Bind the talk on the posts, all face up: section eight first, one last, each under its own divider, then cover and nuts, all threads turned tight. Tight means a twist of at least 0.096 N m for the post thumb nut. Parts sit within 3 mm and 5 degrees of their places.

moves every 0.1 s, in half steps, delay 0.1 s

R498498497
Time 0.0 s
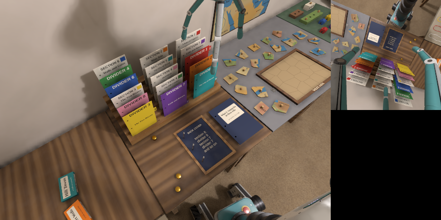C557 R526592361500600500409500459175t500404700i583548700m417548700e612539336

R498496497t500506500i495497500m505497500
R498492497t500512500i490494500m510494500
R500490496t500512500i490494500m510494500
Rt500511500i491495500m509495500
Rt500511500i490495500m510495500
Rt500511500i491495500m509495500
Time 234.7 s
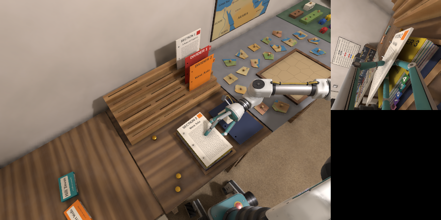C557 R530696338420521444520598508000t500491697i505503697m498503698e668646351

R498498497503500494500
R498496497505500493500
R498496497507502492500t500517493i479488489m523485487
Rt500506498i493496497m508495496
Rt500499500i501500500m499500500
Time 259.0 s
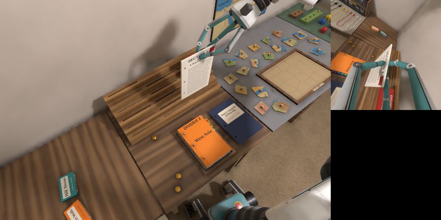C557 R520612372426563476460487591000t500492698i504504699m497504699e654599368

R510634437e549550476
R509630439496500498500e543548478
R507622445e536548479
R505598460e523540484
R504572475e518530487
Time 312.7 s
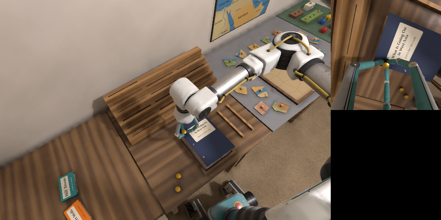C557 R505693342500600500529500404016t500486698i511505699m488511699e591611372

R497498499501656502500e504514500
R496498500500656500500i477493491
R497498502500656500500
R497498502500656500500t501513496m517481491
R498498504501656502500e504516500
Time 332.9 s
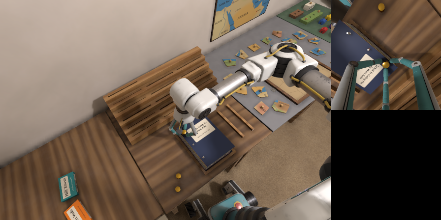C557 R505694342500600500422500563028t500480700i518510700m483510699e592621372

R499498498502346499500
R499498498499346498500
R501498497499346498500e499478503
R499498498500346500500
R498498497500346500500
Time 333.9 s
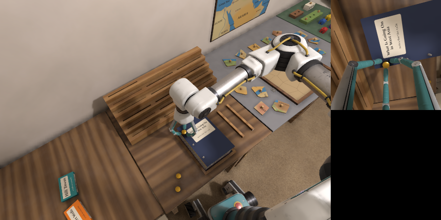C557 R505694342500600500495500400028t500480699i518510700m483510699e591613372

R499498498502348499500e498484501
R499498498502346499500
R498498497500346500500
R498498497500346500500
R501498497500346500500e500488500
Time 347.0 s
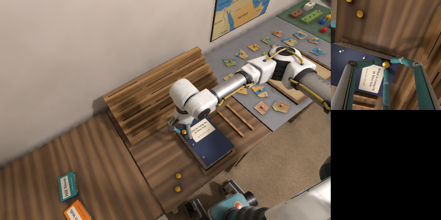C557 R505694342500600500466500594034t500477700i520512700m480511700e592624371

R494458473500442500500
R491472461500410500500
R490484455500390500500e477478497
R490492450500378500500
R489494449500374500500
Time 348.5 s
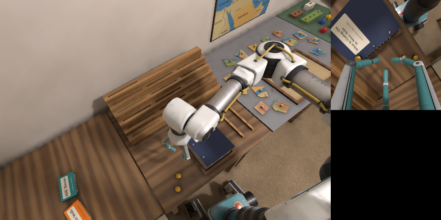C557 R500688317500600500449500414038t500475700i522513700m478512700e577615367

R490524455500374500500
R490522455500374500500
R490522455500372500500
R490522455500372500500
R490524455500372500500
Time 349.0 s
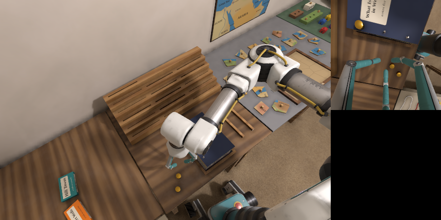C557 R498693308500600500537500407038t500475700i522513700m478512700e571616364

R491524457500376500500
R492520458500384500500
R492518463500396500500
R495512471500420500500
R495508480500444500500
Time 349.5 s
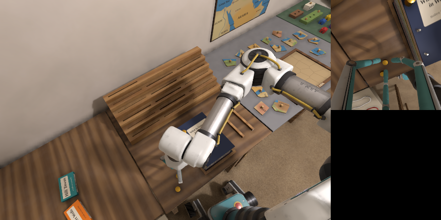C557 R496697301501600500592500461038t500475700i522513700m478512700e564616360

R497504488500470500500
hold
hold
hold
hold
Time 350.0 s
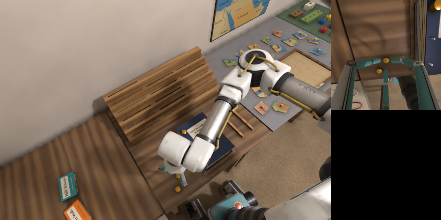C557 R496699298500600500600500493038t500475700i522513700m478512700e563615359

R500512496
R501526495
R503540494
R501546495
R500546496
R498540497
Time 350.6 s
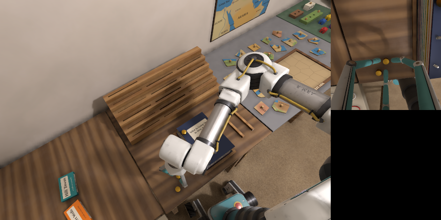C557 R496703297501600500600499492038t500475700i522513700m478512700e562619358

R499526498
hold
hold
Rt500503500i497498500m503498500
R499500498t500505500i496497500m505497500
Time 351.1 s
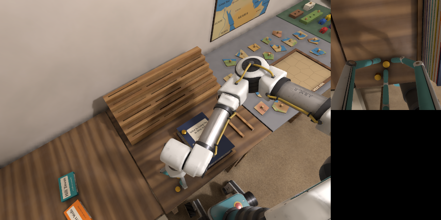C557 R496710297501600500600499492038t500475700i522513700m478512700e562622358

Rt500505500i496497500
Rt500505500i495497500m505497500
Rt500505500i495498500m505497500
Rt500505500i495498500m505497500
Rt500505500i495497500m505497500
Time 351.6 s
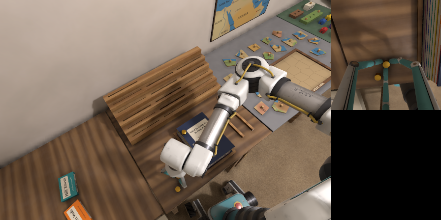C557 R496710297500600500600500492021t500483700i515509700m486508700e562622358

Rt500501499i498499499m503499499
Rt500507497i490494496m510494496
Rt500513495i483490492m518490492
Rt500517494i479488490m521488490
Ri479488491
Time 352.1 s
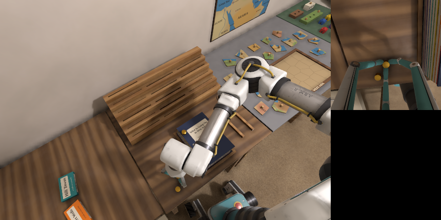C557 R496710297501600500600499492017t500485699i513508699m488507699e562622358

hold
Rt500515495
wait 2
R502476499501496502500e503480505
R505450504501492502500
R516422528500480500500
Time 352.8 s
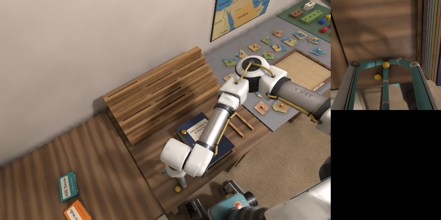C557 R496710297500600500600500493016t500486699i513507699m488507699e562621358

R534408554500468500500
R549402580500456500500
R560406592500450500500
R575434598499448498500
R585464594499450498500
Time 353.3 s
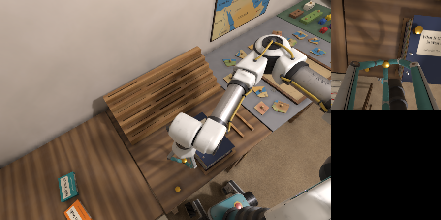C557 R504690311499600500598501520016t500486699i513507699m488507699e574608366

R578492579501460497500
R561504557502470499500
R536506530502482499500
hold
hold
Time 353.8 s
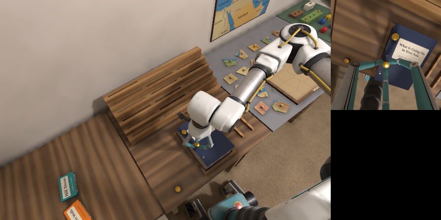C557 R518689324499600500590501543016t500486699i513507699m488507699e594605373

hold
hold
hold
hold
R488502507
R480504514
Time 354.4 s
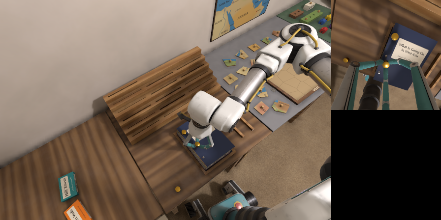C557 R518689325500600500590500543016t500486699i513507699m488507699e594605373

R477512516
R482516513
R490520506
R494518501
hold
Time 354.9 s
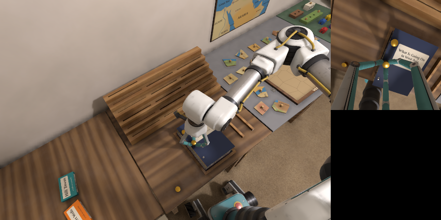C557 R514692328500600500590500543016t500486699i513507699m488507699e593607373

hold
R499502498
hold
hold
R499498498500550500500
R499498498500600500500
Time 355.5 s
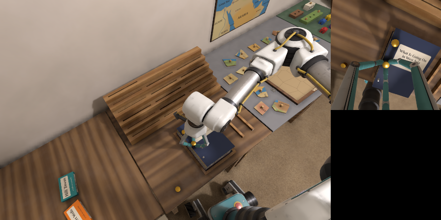C557 R514693328500600500591500542016t500486699i512507699m488507699e593608373

R499500498500638500500e505512501
R499500498500650500500
R500498500500654500500
R500498500500656500500
R500500500500656500500
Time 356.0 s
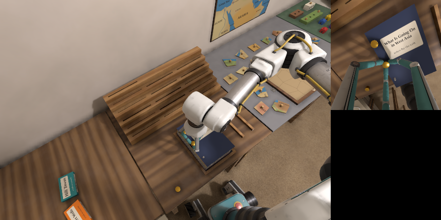C557 R514693328500600500586500449016t500486699i513507699m488507699e593611373

R501500497500656500500
R501500497500656500500e504516500
R501500497500654500500
R501500497500654500500
R501500497500654500500
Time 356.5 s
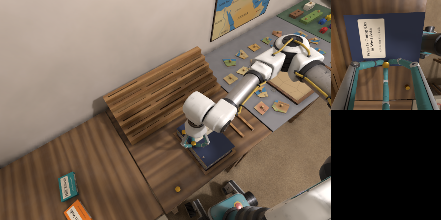C557 R514693328499600500492500400016t500486699i513507699m488507699e594615373

R501500497499656498500
R499500498499656498500
R499500498500656500500e503522498
R501500497500656500500
R501498497500656500500
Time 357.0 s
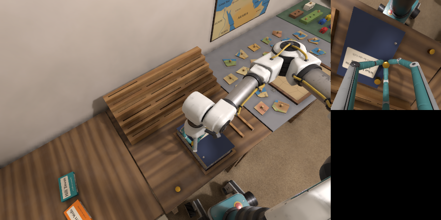C557 R514693328500600500407500463016t500486699i513507699m488507699e594620372

R499500498500656500500
R499500498500654500500
R499500498500654500500e504524495
R499500498500656500500i479490491m520487491
R499500498500656500500
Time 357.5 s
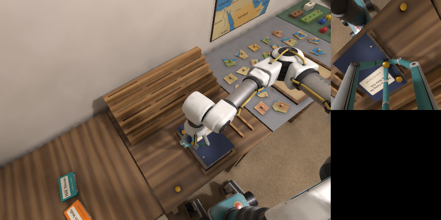C557 R514693328500600500426500567016t500486699i513507699m488507699e595625372

R499500498500656500500
R499500498500654500500
R499500498500646500500
R499500498500630500500e501524495
R499500498502590499500
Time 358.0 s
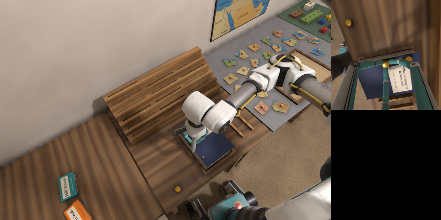C557 R514694328500600499525501597016t500486699i513507699m488506699e595632370

hold
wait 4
Rt500508497i490495496m510494496
Rt500499500i500500501m501500500
Ri501500500m499500500
Rt500499500i501501500m499501500
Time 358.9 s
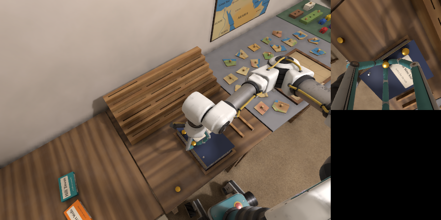C557 R514694328500600500552500585019t500483699i514508699m486507699e595633370

Rt500499500i501501500m499501500
Rt500498500i502502500m498501500
Ri502501500
hold
R498496497500474500500t500499500m498502500
R498496497500428500500i501501500
R498496497500384500500t500499500
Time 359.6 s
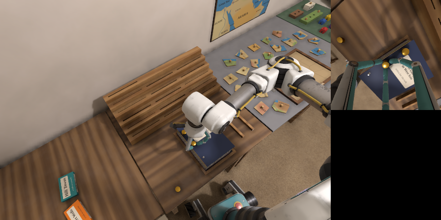C557 R514694328500600500552500585024t500481699i516509699m484508699e595633370

R501498497500360500500
R501498497500352500500
R501498497500348500500e505466509
R499498498500348500500
R499498498500348500500
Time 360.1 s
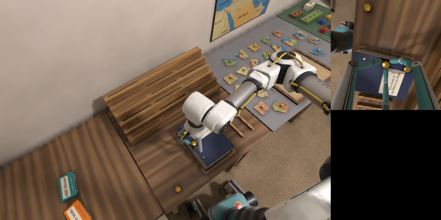C557 R514693328500600500460500592027t500480699i517510699m483510699e595628371

R499498498500348500500
R499498498500348500500
R499498498500348500500
R499498498500348500500
R499498498502348499500e498472504
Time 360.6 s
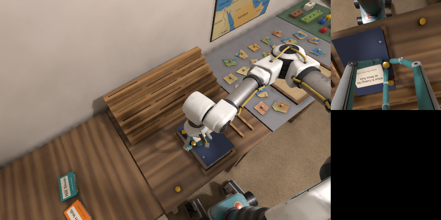C557 R514693328500600500400500507027t500480699i517510699m483510699e595622372

R499500498502346499500
R498498497502346499500
R500498496500348500500
R501498497500348500500
R499498498500348500500
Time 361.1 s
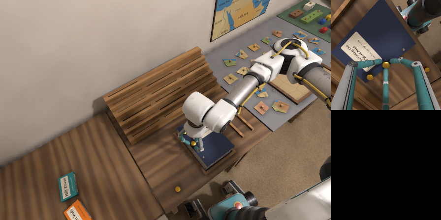C557 R514693328500600500448500414027t500480699i517510699m483510699e594617373

R499498498500348500500e498476501
R499498498502348499500
R499498498500348500500
R498498497500346500500
R498498497500348500500
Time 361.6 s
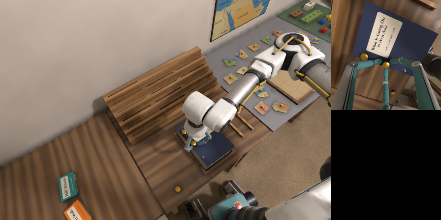C557 R514693328500600500552500415027t500480699i517510699m483510699e593613373

R499498498500348500500
R501498497500348500500e501478502
R501498497500348500500
R499498498500374500500t500504500i496498500m504498500
R498498497500420500500
